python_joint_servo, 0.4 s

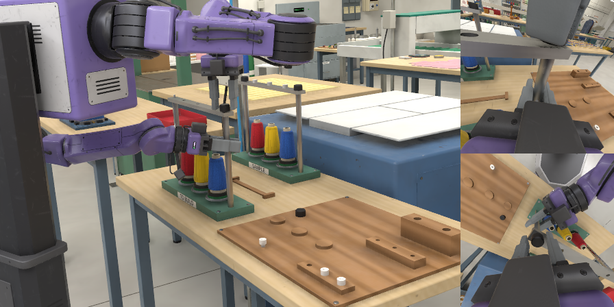R joints 75 62 106 129 -53 -119 -92, 392 -196 282, 0 0 -100, -31 95 0, 37. L joints 7 3 116 98 -46 32 -142, 406 -210 176, 69 -70 -20, -71 -70 1, 20. Torso joints 839. Base. Camera -784 -1088 534, 77 58 -25, 59 -81 -6
right.servo_j([1.313, 1.077, 1.854, 2.244, -0.921, -2.081, -1.605])
right.gripper.move(0.037)
left.servo_j([0.114, 0.059, 2.028, 1.715, -0.798, 0.550, -2.479])
left.gripper.move(0.020)
torso.move(0.839)
base.move(0.000, 0.000, 0.000)

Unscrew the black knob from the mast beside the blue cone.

right.servo_j([1.448, 1.092, 1.710, 2.246, -0.940, -1.988, -0.550])
left.servo_j([0.112, 0.058, 2.030, 1.714, -0.803, 0.552, -2.480])
left.gripper.move(0.000)
